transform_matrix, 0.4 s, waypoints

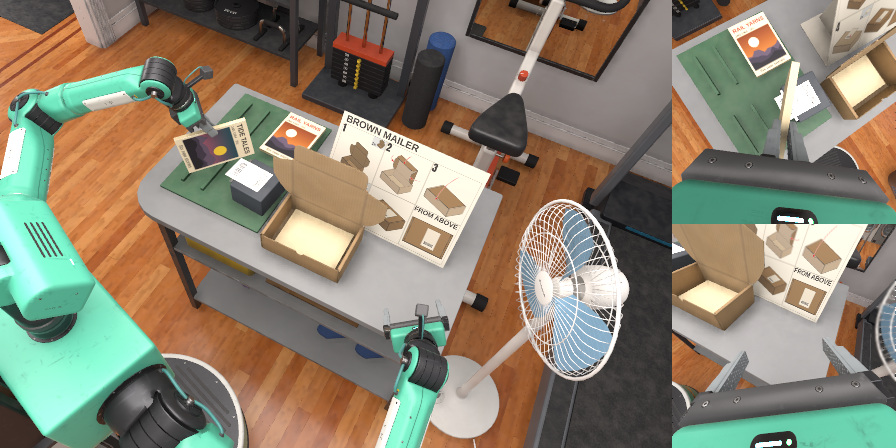R 616 -406 155, 66 51 -55, 72 -64 26, 110. L 598 274 248, 40 -20 -90, -45 -89 1, 10. Base. Camera 107 -532 1192, 45 33 -83, 68 -73 7
right matrix: 0.220 0.720 0.658 0.616 0.573 -0.641 0.511 -0.406 0.790 0.265 -0.553 0.155; gripper: 0.110
left matrix: 0.803 -0.446 0.395 0.598 -0.398 -0.895 -0.203 0.274 0.444 0.006 -0.896 0.248; gripper: 0.010
base: 0.000 0.000 0.000

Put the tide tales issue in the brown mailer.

right matrix: 0.220 0.720 0.658 0.616 0.572 -0.642 0.511 -0.406 0.790 0.265 -0.553 0.155
left matrix: 0.639 -0.674 0.370 0.563 -0.639 -0.733 -0.232 0.191 0.428 -0.088 -0.900 0.244; gripper: 0.000
